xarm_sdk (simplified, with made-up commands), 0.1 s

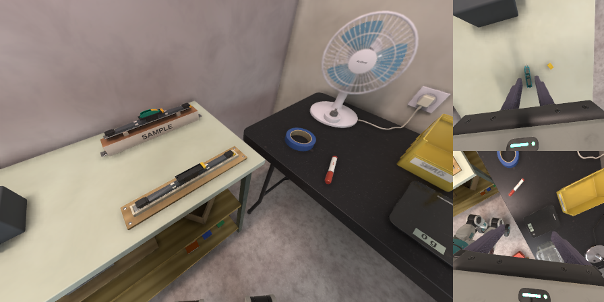R 341 -487 300, 0 0 -100, 0 -100 0, 128. L 177 720 44, 0 0 -100, -87 -48 0, 34. Base. Camera 150 -4 439, 69 -4 -72, -5 -100 0
right.set_servo_cartesian([341.5, -486.7, 299.7, 180.0, 0.0, 0.0])
right.set_gripper_position(850)
left.set_servo_cartesian([176.6, 720.4, 44.0, 179.9, 0.3, -61.0])
left.set_gripper_position(228)
base.move(0.0, 0.0, 0.0)

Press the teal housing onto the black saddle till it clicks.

left.set_servo_cartesian([176.7, 721.4, 34.0, 179.9, 0.3, -61.0])
base.move(-0.1, 0.0, 0.0)
